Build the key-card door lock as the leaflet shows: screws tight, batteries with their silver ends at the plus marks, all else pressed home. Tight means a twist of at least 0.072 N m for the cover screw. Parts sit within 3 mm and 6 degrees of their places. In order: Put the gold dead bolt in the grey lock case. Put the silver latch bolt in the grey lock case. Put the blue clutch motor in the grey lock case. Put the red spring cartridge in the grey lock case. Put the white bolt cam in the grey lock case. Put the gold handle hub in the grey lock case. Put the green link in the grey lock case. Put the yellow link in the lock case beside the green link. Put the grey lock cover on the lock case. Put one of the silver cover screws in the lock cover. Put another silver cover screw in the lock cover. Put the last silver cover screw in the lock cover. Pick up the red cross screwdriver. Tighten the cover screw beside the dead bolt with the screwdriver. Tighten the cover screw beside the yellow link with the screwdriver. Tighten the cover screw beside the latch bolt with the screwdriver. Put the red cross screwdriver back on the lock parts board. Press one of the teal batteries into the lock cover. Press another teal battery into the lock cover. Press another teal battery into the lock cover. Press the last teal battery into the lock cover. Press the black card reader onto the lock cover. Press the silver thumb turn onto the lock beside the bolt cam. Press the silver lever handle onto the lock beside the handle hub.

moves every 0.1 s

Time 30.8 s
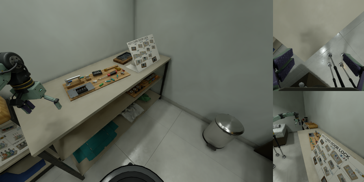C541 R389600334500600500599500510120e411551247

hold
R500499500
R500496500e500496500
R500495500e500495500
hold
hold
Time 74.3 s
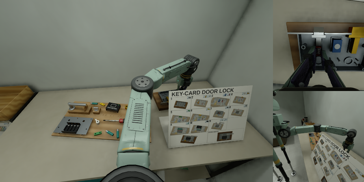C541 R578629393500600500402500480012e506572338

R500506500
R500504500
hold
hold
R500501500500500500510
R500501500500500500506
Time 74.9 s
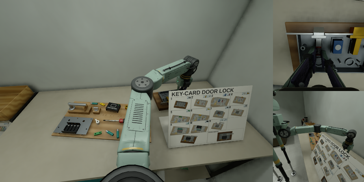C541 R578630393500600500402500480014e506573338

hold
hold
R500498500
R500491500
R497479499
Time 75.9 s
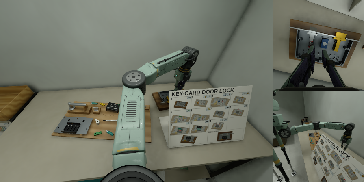C541 R569616390501600500410501456019e498565337

R474500490499463500500e468497498
R470501488499463500500e464494496
R466502488500462501500
R465502487499462501500
R465502487499461500500
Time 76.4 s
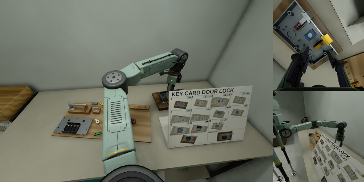C541 R553616383500600500458500409051e479564335

R466501487499462500500e465496490
R466501487499463500500e465496488
R465502487499462500500e466497487
R465502487499461500500e466497485
R465502487499461500500e468495484
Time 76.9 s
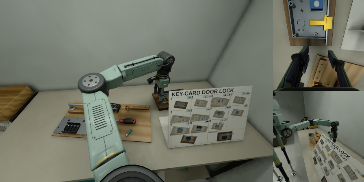C541 R534617377501600500527500404051e460563329

R466501487500463501500e470495483
R466502487500463501500e471496482
R466502488499462500500e472496481
R466501488499462500500e472495479
R466501487499462500500e473495478
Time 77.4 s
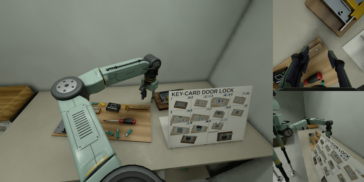C541 R516618370500600501582500443051e444560318

R465502486499462500500e473495476
R466502487499462500500e476493476
R466502487500462500500e477494475
R466502487500463500500e478494474
R465502487499462500500e479494473
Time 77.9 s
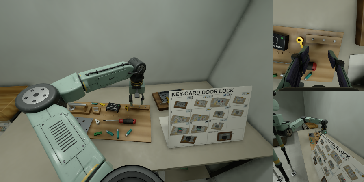C541 R498619363500600501600500509051e430557305

R465502487499462500500e482492473
R465501487499462500500
R466501487500462500500
R466501487500462500500
R466502487499462501500e487491471
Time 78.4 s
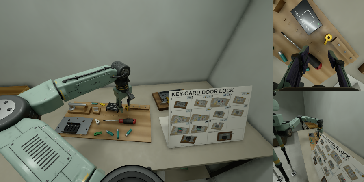C541 R480620356500600501570499571051e421554289

R465502487499462500500e489490471
R466502487500462500500e490492471
R465501487500462500500e491493471
R465502487500462500500e492493470
R466502487500462500500e494493472
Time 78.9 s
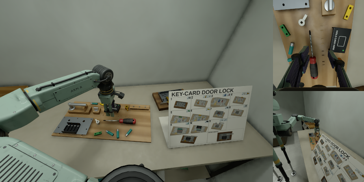C541 R462621349500600500508500600051e415550273

R466501487499463500500e496492474
R465501487499462500500
R467502488500463500500
R470502489500463501500
R474504490500467501500e500493483
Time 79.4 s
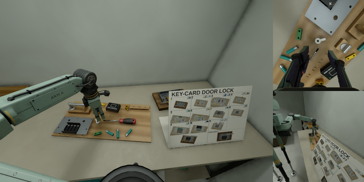C541 R445622343500600500443500582051e413547260

R478508492500475500500e500496487
R484513494500485500500
R492515497
R497512498
hold
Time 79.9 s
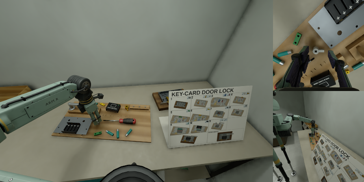C541 R439628340500600500429500570051e412548256

R500501500500500500500
R500500500
hold
R500502500
R500505500
R500509500
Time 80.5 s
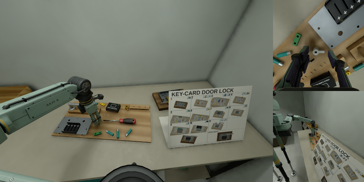C541 R439629340500600500429500570051e412548256

R499513500
R499514500
R500512500
R501508500
hold
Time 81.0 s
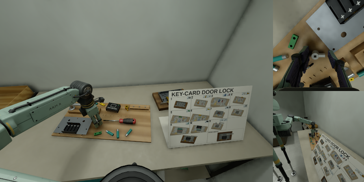C541 R439635340500600500429500570051e411552257

R500501500500501500475
hold
hold
hold
hold
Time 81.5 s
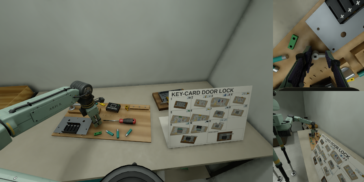C541 R439635340500600500430500571037e411552257

hold
hold
hold
hold
hold
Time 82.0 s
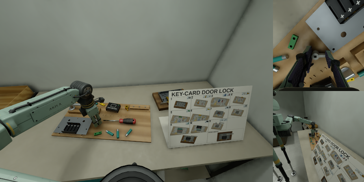C541 R439635340500600500430500571036e411552257

R500497500
R500491500e503492501
R504481502
R511471505
R516472507499506500500
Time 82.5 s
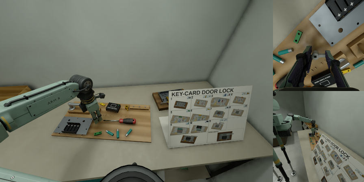C541 R442626342500600500430500571036e413547257

R515483508499518500500
R515493508500528500500e500503510
R516497508500534500500e500506512
R521498509500538500500e500508516
R524499511500538500500e501508520
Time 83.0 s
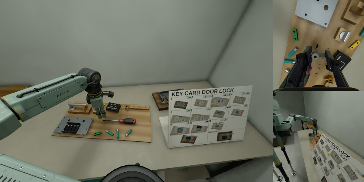C541 R451622346500600500480500598036e413549264

R527498513500537500500e503506523
R528498514500537499500e504507524
R528499513500537499500e504508523
R527499513500537500500e505508524
R528499513500538500500e507508526
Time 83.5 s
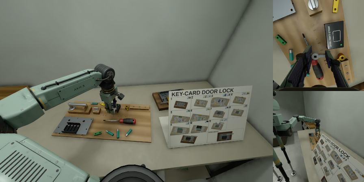C541 R466621353500600500546500589036e416552277

R527498513500537500500e508507525
R527498513501537500500e509507525
R527498513501537500500e510507525
R529499513500538500500e511507526
R528499513500537500500e513506526
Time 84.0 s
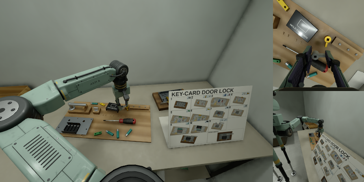C541 R480621360500600500592500540036e421556290

R527498513500537499500e513506524
R528498513500538499500e514507524
R528498513501537500500e515507524
R527498513501537500500e517505524
R527498513500538500500e518506524
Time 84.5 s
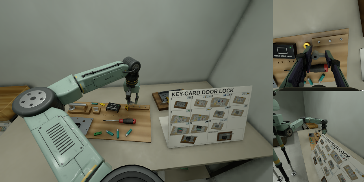C541 R495619367500600500596500473036e428559303

R527499513500538500500e519505523
R528499513501537500500e519506522
R528498513501537500500e520504521
R528498513501538500500e522503521
R527499513500537500500e522504520
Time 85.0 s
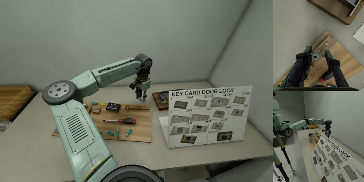C541 R509619374500600500556500417036e439561315

R528499513500538500500e522505519
R527498513501537500500e523504518
R528498513501538500500e525504518
R527498513500537500500e524504516
R527498513500537499500e524504515
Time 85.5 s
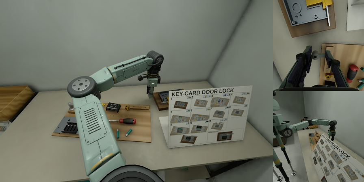C541 R524618381500600500491499400036e452564325

R527498513501537499500e526502515
R528499513501537500500e526501513
R528499513501537500500e528501513
R527499513501537500500e528502512
R527498513501537500500e527502510
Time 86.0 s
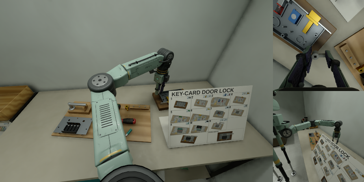C541 R539617388500600500430500428036e466565332

R526498512501537500500e527500509
R524499510500538500500
R520502509500533500500
R518507509501525499500
R514511507501516499500
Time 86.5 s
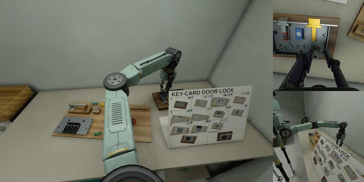C541 R550618393500600500403500477036e480567336

R508514504
R503511502
R501505501500500500500
hold
R500500499
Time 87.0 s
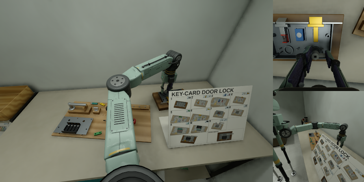C541 R551622394500600500402500480036e482569337

hold
hold
R500504500500499500500
R500508500e501500501
R500512500500499501500
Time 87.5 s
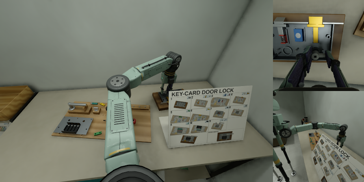C541 R551624394500600500402500479036e482570336

R500512500
R500512500
R500510500
R500506500
hold
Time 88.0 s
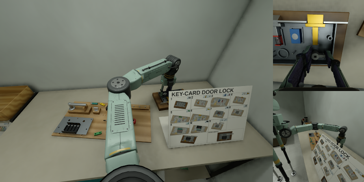C541 R551629394500600500402500479036e482572337

R500501500
hold
R500501500500500500510
R500501500500500500506
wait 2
R500498500
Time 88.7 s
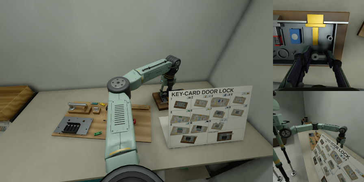C541 R551629394500600500402500479042e482572337

R500493500
R499486500
R496473498
R490466496500498500500e492481497
R482472493500490500500e482483494
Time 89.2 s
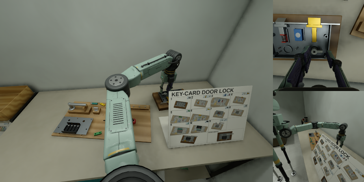C541 R549619393500600500402500478042e480567336

R474486491500480500514e475490493
R464497486499472500500
R455502482499468500500
R448505480499465499500e448503479
R445507479499463500500e449499475
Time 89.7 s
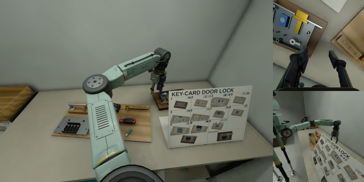C541 R530616385500600501424500435056e459565329

R443507478499462500500e450499471
R445506478499463500500e454500469
R443506478499462500500
R444507478499462500500
R448506480499465500500e464501464
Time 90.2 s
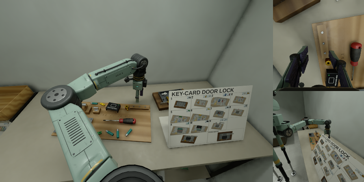C541 R500620374500600500484500401056e434566312

R452506482499468500500e470499466
R462509485499473501500
R473514489499480501500
R485516494500490500500
R493515498500497500500
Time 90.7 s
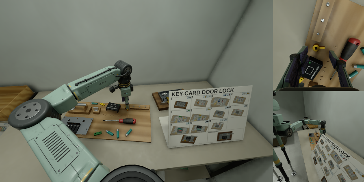C541 R483625367500600500525500403056e423568298

R498509499
hold
hold
R500500500
R500501500
R500504500
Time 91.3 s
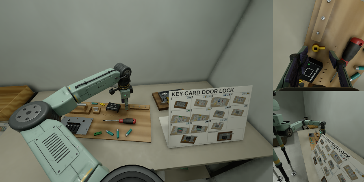C541 R482628367500600500526500403056e423569298

R500507500
R500512500500499500500
R500514500e499504499
R500513500
R500509500
